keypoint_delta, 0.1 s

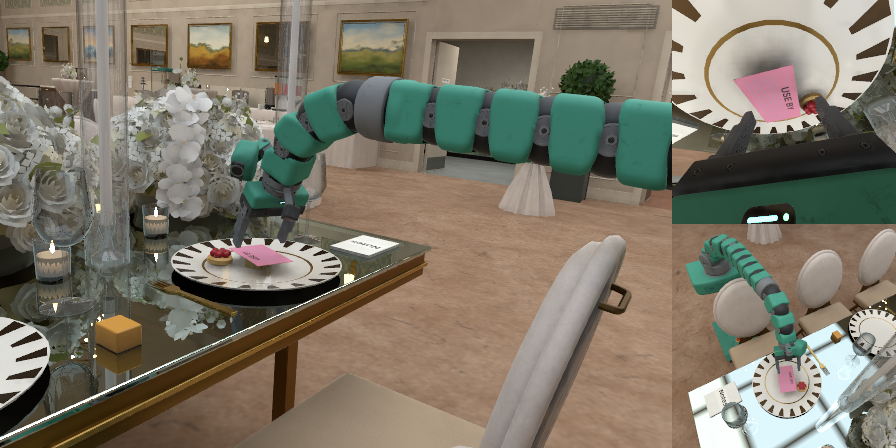R -124 262 969, -28 88 38, -81 -1 -58, 84. Camera 334, 2 23 97, 100 -7 0

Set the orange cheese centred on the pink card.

R494481451492497504497498496
